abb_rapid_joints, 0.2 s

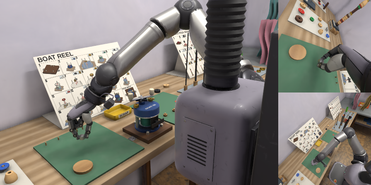R joints 137 13 50 113 -76 -22 38, 424 113 68, -1 0 -100, 59 81 -1, 4, tips 13 27 104, 13 50 105, 6 38 53, -8 36 47. Torso joints 597. Base. Camera -158 409 429, 69 -64 -35, -69 -72 -5
MoveAbsJ [137.3,12.9,50.0,113.3,-75.9,-22.0,38.1], vmax, fine, tool0;
g_MoveTo 4.5;
Set_thumb [12.7,27.1,104.4];
Set_index [13.1,50.2,105.4];
Set_middle [5.6,38.2,52.8];
Set_ring [-8.2,35.8,47.3];
Set_torso [597.3];
Set_base [0.0,0.0,0.0];

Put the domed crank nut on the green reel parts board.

MoveAbsJ [141.2,1.1,43.6,114.5,-98.4,-17.9,78.7], vmax, fine, tool0;
g_MoveTo 0.0;
Set_thumb [13.6,38.0,101.2];
Set_index [14.8,39.4,101.2];
Set_middle [5.5,37.7,53.1];
Set_ring [-8.2,35.3,47.6];
Set_base [0.0,-0.1,0.0];
